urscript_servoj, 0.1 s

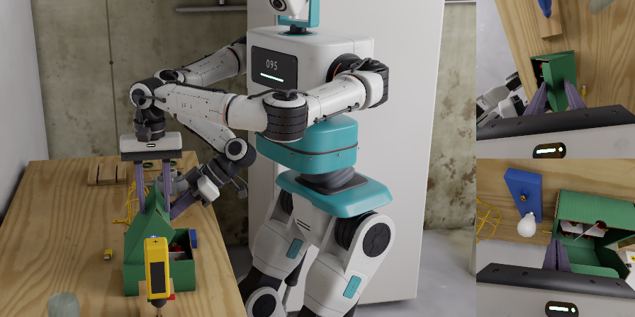R joints 81 -8 -112 93 -140 103 130, 483 18 101, 71 -30 -64, 38 92 0, 2. L joints 87 21 -84 79 87 -94 -55, 521 89 178, 0 0 -100, 92 -40 0, 42. Torso joints 322. Base. Camera 1025 1291 744, -49 -81 -33, -86 52 -1
servoj([1.4143, -0.1321, -1.9565, 1.6253, -2.4414, 1.7891, 2.2627]) # right
rq_move(251) # right
servoj([1.5250, 0.3652, -1.4696, 1.3834, 1.5142, -1.6451, -0.9641]) # left
rq_move(171) # left
set_torso([0.322])
set_base([0.000, 0.000, 0.0000])

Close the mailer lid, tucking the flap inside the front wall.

servoj([1.4139, -0.1258, -1.9515, 1.6278, -2.4380, 1.7812, 2.2623]) # right
rq_move(223) # right
servoj([1.5188, 0.3641, -1.4695, 1.3803, 1.5093, -1.6432, -0.9673]) # left
set_base([0.000, 0.000, 0.0001])
